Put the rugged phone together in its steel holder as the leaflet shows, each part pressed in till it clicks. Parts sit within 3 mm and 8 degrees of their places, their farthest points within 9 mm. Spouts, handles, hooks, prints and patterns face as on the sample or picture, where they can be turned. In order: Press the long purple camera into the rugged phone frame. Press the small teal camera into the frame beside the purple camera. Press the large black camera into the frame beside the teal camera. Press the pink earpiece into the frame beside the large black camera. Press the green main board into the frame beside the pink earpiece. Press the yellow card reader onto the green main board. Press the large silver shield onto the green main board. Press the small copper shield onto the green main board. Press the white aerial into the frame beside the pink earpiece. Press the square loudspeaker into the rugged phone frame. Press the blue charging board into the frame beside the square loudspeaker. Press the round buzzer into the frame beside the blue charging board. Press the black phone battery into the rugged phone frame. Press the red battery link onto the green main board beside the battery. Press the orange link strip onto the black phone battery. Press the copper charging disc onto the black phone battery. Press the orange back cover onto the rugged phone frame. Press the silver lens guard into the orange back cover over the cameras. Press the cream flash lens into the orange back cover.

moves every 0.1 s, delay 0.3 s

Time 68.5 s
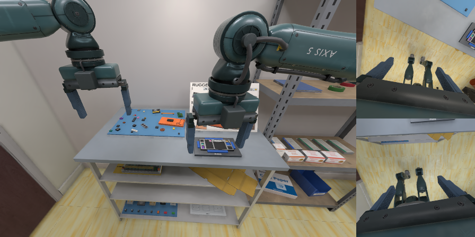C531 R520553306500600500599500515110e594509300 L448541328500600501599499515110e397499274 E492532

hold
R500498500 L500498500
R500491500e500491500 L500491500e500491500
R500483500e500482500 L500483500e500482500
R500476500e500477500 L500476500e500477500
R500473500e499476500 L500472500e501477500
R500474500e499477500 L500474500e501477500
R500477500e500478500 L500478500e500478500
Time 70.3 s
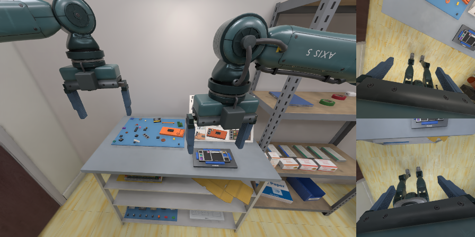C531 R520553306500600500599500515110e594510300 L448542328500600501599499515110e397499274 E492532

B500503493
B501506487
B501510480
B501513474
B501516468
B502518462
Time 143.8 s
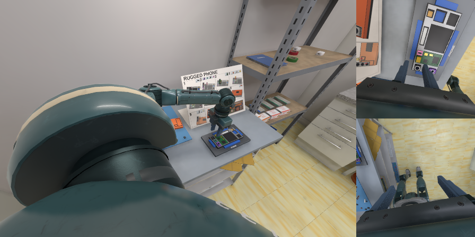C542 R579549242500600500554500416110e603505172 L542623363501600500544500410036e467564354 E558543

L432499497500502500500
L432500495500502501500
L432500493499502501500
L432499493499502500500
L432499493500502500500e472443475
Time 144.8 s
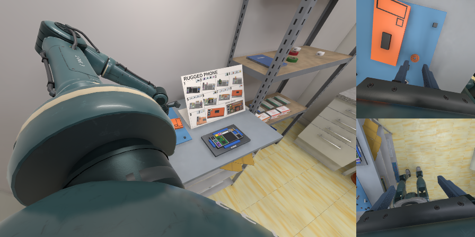C542 R579549242500600500554500416110e603505172 L473622359501600500537500407036e424514337 E558543

L433499512500503500500e485491478
L434499518500503501500e481502480
L436500524500503501500
L440501531
L445501536500503500500
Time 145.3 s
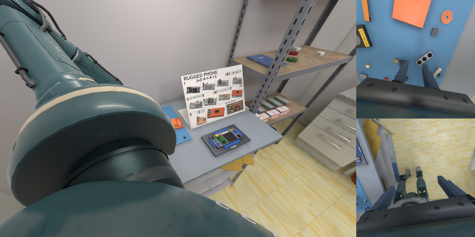C542 R579549242500600500554500416110e603505172 L437622363501600501534500406036e417505326 E558543

L450503541500503500500
L455507542500503501500
L465511539
L475512533
L485511522
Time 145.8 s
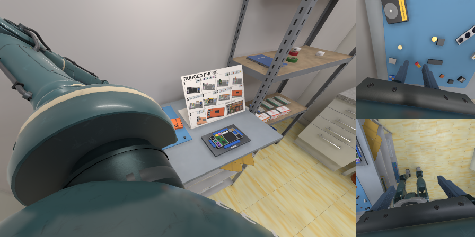C542 R579549242500600500554500416110e603505172 L409624382502600500530500405036e411519326 E558543

L493509511
L497506505
L498503503
hold
L500501500
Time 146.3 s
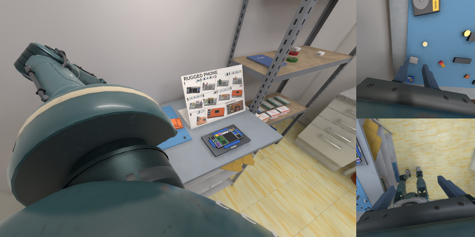C542 R579549242500600500554500416110e603505172 L402629392501600500529500404036e415529333 E558543

hold
hold
hold
L501506502500501500500
L502511503
L502513503
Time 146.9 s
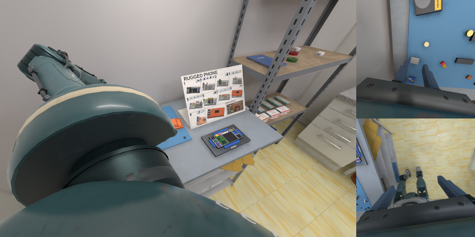C542 R579549242500600500554500416110e603505172 L401629392501600500529500404036e415529333 E558543

L500511501500501500500
L500508500
L500505500
hold
hold
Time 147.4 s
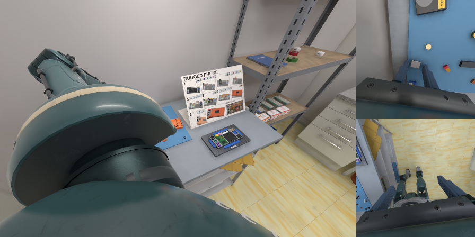C542 R579549242500600500554500416110e603505172 L402634393501600500528500404036e417533336 E558543

hold
L500500499500500500464
hold
hold
hold
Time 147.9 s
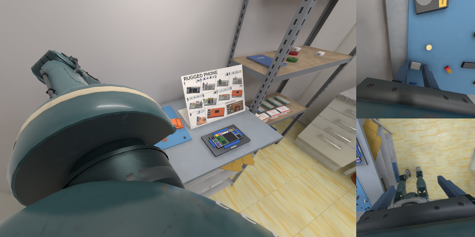C542 R579549242500600500554500416110e603505172 L402635393501600500528500404031e417533336 E558543

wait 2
L500496500
L500490500
L506482500500499500500
L516474500500498500500
L532472500500495500500
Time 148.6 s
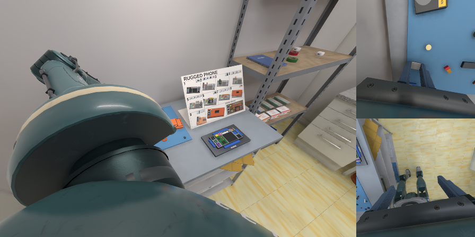C542 R579549242500600500554500416110e603505172 L402634393501600500528500404023e417532335 E558543

L548478499500491500500
L561487498500486500500
L564495497500481500500
L565499495500478499500
L566501493500477499500
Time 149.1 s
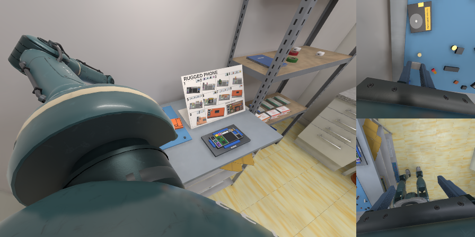C542 R579549242500600500554500416110e603505173 L417622393500600501537501407023e416522332 E558543

L566501491500477499500
L564501490500478500500
L565501489500477500500
L565500488500477500500
L564500486500477500500
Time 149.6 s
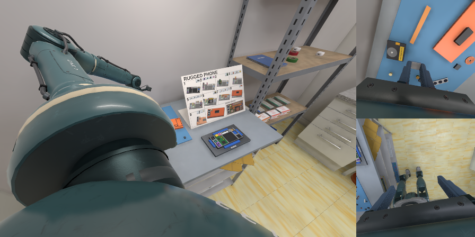C542 R579549242500600500554500416110e603505172 L451621389500600501569500427023e422522338 E558543

L563501484500477499500
L563501483500477499500
L563500482500477500500
L562500480500477500500
L561501478500477499500
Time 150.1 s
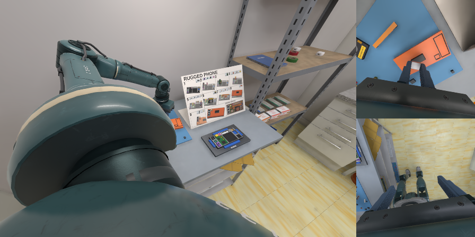C542 R579549242500600500554500416110e603505172 L485622382500600501592500460023e430533347 E558543

L562500476500477499500
L561500475500477500500
L560500475500477500500
L559501473500478499500e548526505
L558501472500479499500e550522502
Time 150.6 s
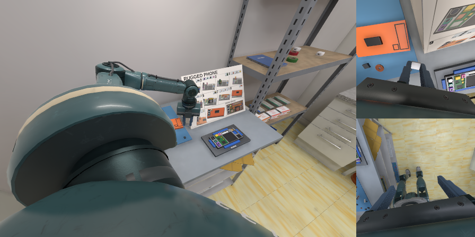C542 R579549242500600500554500416110e603505172 L517621372501600500600499500023e448551354 E558543

L554501472500481499500e550520499
L547503474500484500500e545518496
L538507478500489500500e537515494
L526509485500494499500
L514510492
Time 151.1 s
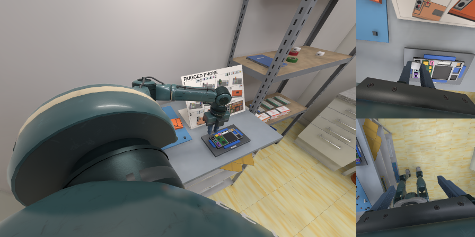C542 R579549242500600500554500416110e603505172 L547622358501600500593499536023e473563355 E558543

L505508497500499500500
L501505499
L500503500
hold
L500500500
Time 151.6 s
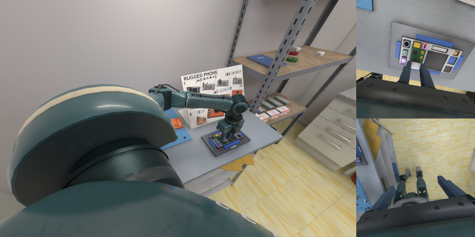C542 R579549242500600500554500416110e603505172 L557626352501600500590499544023e481566353 E558543

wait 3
L500504500499500499500
L499507499498500499500
L499508500
L500506500
L500505500
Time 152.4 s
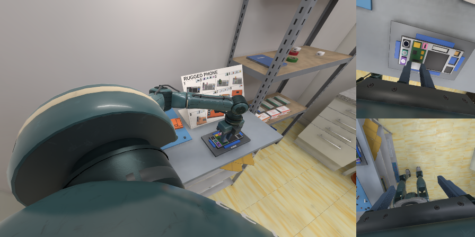C542 R579549242500600500554500416110e603505172 L557627352502600499590499544023e481567352 E558543

L500505499
L500507499
L500510499
L499513500
L499517500
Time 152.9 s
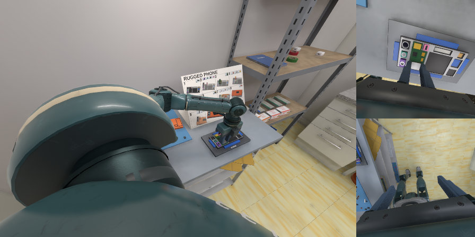C542 R579549242500600500554500416110e603505173 L557630352502600498590499544023e481568352 E558543

hold
hold
L499511499
L499506499
L499503499
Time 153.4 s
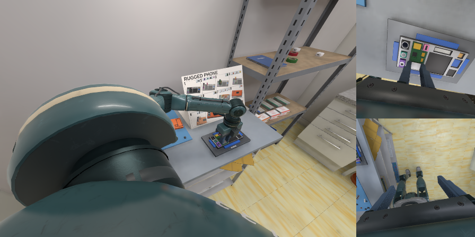C542 R579549242500600500554500416110e604505173 L557630353503600499590498544023e481568352 E558543

L499502499
L499501499
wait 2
L500500500500501501510
L500500500500501501504
L500499500
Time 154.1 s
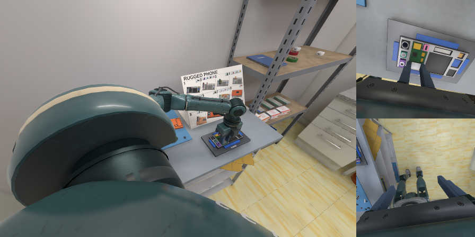C542 R579549242500600500554500416110e603505172 L557630352502600498590499544023e480568352 E558543

L500497500
L499492500
L496486501
L482482502
L465482504
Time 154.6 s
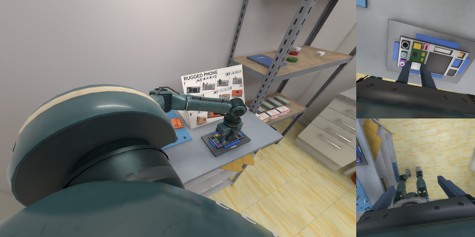C542 R579549242500600500554500416110e603505172 L557629352502600498590499543027e481568352 E558543

L447489504499502500500
L437496504499503500500e440473504
L432500504500504500500
L431500503500504500500
L431500502500504501500
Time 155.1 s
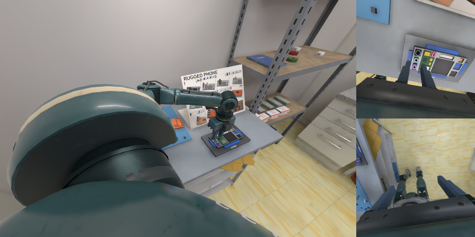C542 R579549242500600500554500416110e603505172 L540622353502600498591499542027e460559355 E558543

L431499501500504501500
L432499500500504501500
L431499500500504500500
L431500499500504500500
L432500498500504500500e475451470
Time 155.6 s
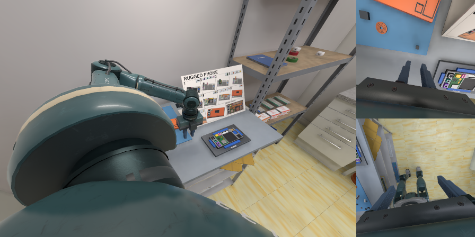C542 R579549242500600500554500416110e603505172 L504622354502600499594499535027e432535348 E558543

L432499497500504501500
L432499496500504501500
L432500495500504501500
L432499494501504500500
L431499493501504500500e489479472
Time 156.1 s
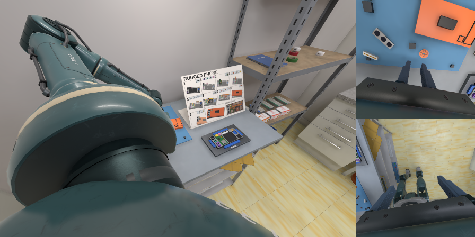C542 R579549242500600500554500416110e603505172 L468622353501600499596499528027e420510332 E558543

L433500492500505500500e486489472
L434502492500505501500e482497471
L439505491500504501500
L449509492500503501500
L460513493500503500500
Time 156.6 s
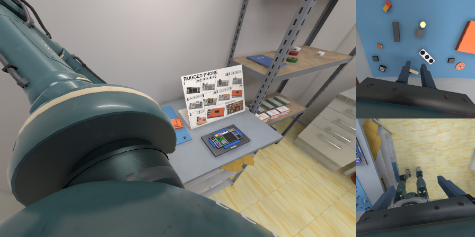C542 R579549242500600500554500416110e603505172 L433622349501600500598499521027e414501318 E558543

L476513496
L488511498
L495507499
L498504500
hold
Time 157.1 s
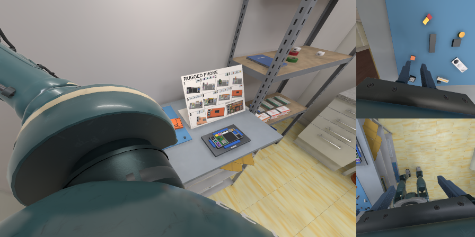C542 R579549242500600500554500416110e603505172 L412628345502600501599498517027e407507310 E558543

hold
hold
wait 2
L499506500500501501500
L499512501500502501500
L499513501
